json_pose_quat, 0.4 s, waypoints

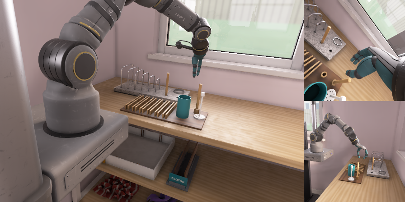R 582 -203 185, 0 1 -100, 100 0 0, 29, tips 13 19 105, 20 60 105, 6 60 105. Base. Camera -306 -359 388, 87 34 -37, 39 -92 6
{"arm": {"position": [0.582, -0.203, 0.185], "rotation": [0.001, -0.707, -0.707, -0.003], "gripper": 0.029, "thumb": [0.013, 0.019, 0.105], "index": [0.020, 0.060, 0.105], "middle": [0.006, 0.060, 0.105]}, "base": [0.000, 0.000, 0.000]}

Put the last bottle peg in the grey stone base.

{"arm": {"position": [0.564, -0.237, 0.185], "rotation": [0.002, -0.707, -0.707, 0.002], "thumb": [0.013, 0.018, 0.105], "index": [0.020, 0.060, 0.106], "middle": [0.006, 0.060, 0.106]}}
